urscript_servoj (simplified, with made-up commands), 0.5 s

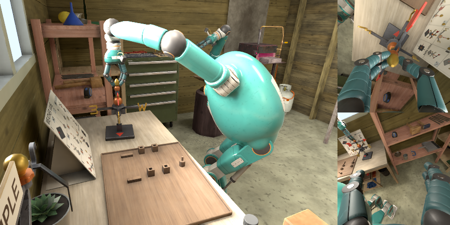R joints 57 74 72 139 -55 112 -38, 286 -295 361, 70 51 -50, 48 -85 -21, 126, tips 0 -75 146, 12 74 147, -12 74 147. L joints -20 138 57 72 -57 96 76, 533 369 261, 0 0 -100, 54 84 0, 14, tips 0 16 145, 12 -15 146, -12 -16 146. Torso joints 348. Base. Camera 20 1261 525, 26 -89 -37, -96 -29 2
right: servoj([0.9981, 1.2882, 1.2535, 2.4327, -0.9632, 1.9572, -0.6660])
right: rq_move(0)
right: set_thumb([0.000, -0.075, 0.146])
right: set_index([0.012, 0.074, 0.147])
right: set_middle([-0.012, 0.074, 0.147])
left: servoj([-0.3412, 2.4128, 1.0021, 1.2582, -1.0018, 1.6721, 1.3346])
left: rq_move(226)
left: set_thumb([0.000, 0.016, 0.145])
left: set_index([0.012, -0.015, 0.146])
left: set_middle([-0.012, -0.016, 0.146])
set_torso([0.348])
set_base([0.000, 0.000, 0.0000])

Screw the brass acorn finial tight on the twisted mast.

left: servoj([-0.3890, 2.4051, 1.0801, 1.2531, -1.0434, 1.6939, 0.7047])
left: rq_move(254)
left: set_thumb([0.000, -0.011, 0.130])
left: set_index([0.012, 0.007, 0.136])
left: set_middle([-0.012, 0.004, 0.137])
set_base([0.000, 0.000, 0.0003])
